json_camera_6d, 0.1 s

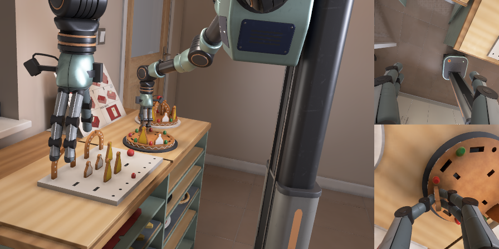R -192 5 1682, -9 97 25, 44 26 -86, 3, tips 0 -10 145, 12 10 147, -12 11 146. L -193 22 657, -10 95 29, 1 -29 96, 126, tips 0 75 145, 12 -74 147, -12 -74 147. Base. Camera 573, 10 -95 -29
{"right": {"position": [-0.192, 0.005, 1.682], "rotation": [0.891, -0.029, 0.453, 0.444, 0.261, -0.857], "gripper": 0.003, "thumb": [0.000, -0.010, 0.145], "index": [0.012, 0.010, 0.147], "middle": [-0.012, 0.011, 0.146]}, "left": {"position": [-0.193, 0.022, 0.657], "rotation": [-0.995, -0.097, -0.015, 0.014, -0.289, 0.957], "gripper": 0.126, "thumb": [0.000, 0.075, 0.145], "index": [0.012, -0.074, 0.147], "middle": [-0.012, -0.074, 0.147]}, "base": [0.000, 0.000, 0.000]}

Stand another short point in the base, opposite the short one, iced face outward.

{"right": {"position": [-0.192, 0.006, 1.683], "rotation": [0.891, -0.029, 0.453, 0.444, 0.260, -0.857], "gripper": 0.006, "thumb": [0.000, -0.012, 0.145], "index": [0.012, 0.013, 0.147], "middle": [-0.012, 0.014, 0.146]}, "left": {"position": [-0.193, 0.022, 0.657], "rotation": [-0.995, -0.096, -0.015, 0.014, -0.290, 0.957], "gripper": 0.126, "thumb": [0.000, 0.075, 0.145], "index": [0.012, -0.074, 0.147], "middle": [-0.012, -0.074, 0.147]}, "base": [0.000, 0.000, 0.000]}
